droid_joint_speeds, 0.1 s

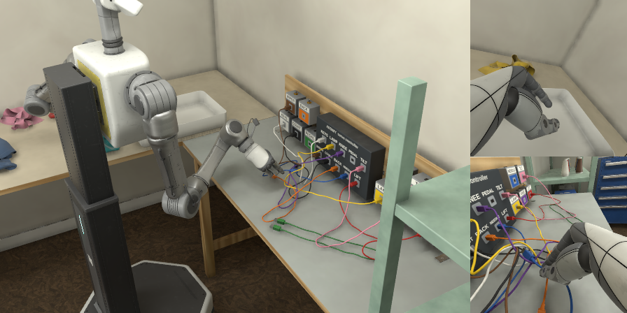R joints 1 4 -28 109 -49 -103 131, 512 -272 875, 63 -14 -77, -22 -98 0, 0, tips 18 45 135, 18 55 136, 7 47 71, -11 45 62. L joints -39 46 -13 140 -37 -57 151, 381 422 980, 83 -22 -51, -26 -97 0, 13, tips 15 -30 134, 16 -71 135, 7 -47 80, -11 -43 71. Torso joints 790. Base. Camera -466 -1555 1916, 45 73 -52, 84 -54 -4

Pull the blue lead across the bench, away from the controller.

[0.02, -0.04, 0.00, 0.19, -0.07, -0.15, -0.18, 1.00, 0.000, 0.000, 0.000, 0.000, 0.000, 0.000, 0.000, 0.000, 0.000, 0.000, 0.008, -0.010, 0.00, 0.00, 0.00, 0.00, 0.00, 0.00, 0.00, 0.87, 0.000, 0.000, 0.000, 0.000, 0.000, 0.000, 0.000, 0.000, 0.000, 0.000, 0.000, 0.000, 0.000, 0.000, 0.000, 0.00]
